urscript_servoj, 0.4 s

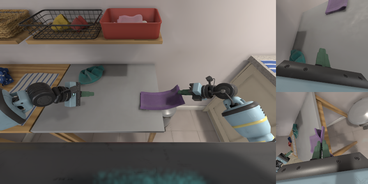R joints 30 40 -15 103 -108 63 28, 509 -250 88, 45 62 -65, 0 -72 -69, 5. L joints 61 70 -65 118 67 -34 -54, 477 254 119, 52 -51 -68, -79 0 -61, 0. Torso joints 486. Base. Head 0 52. Camera 130 0 581, 62 0 -79, 0 -100 0
servoj([0.5231, 0.7063, -0.2547, 1.7963, -1.8770, 1.1047, 0.4803]) # right
rq_move(244) # right
servoj([1.0593, 1.2268, -1.1403, 2.0537, 1.1725, -0.5973, -0.9350]) # left
rq_move(255) # left
set_torso([0.486])
set_base([0.000, 0.000, 0.0000])
set_head([-0.0004, 0.9084])

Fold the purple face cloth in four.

servoj([0.5384, 0.7240, -0.2601, 1.8098, -1.8922, 1.1276, 0.5019]) # right
rq_move(247) # right
set_base([0.000, 0.000, -0.0001])
set_head([-0.0004, 0.9073])
